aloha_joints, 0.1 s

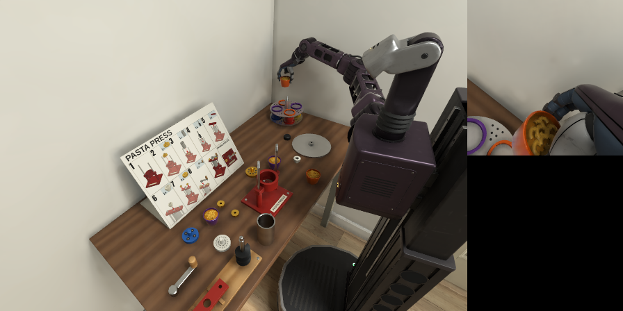R joints 118 82 -108 59 92 -64 -7, 455 -614 204, 0 1 -100, 95 -30 0, 45, tips 13 10 105, 20 67 105, 5 67 105, -8 35 48, -18 35 43. Torso joints 598. Base. Camera 163 557 739, 36 -67 -65, -91 -42 -8
[2.067, 1.428, -1.879, 1.022, 1.612, -1.122, -0.125, 0.55, 0.013, 0.010, 0.105, 0.020, 0.067, 0.105, 0.005, 0.067, 0.105, -0.008, 0.035, 0.048, -0.018, 0.035, 0.043, 0.598, 0.000, 0.000, 0.000]

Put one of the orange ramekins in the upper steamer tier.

[1.951, 1.426, -1.899, 0.997, 1.682, -1.001, -0.154, 0.37, 0.014, 0.028, 0.102, 0.019, 0.056, 0.104, 0.005, 0.057, 0.103, -0.008, 0.035, 0.047, -0.018, 0.035, 0.043, 0.598, 0.000, 0.000, 0.000]
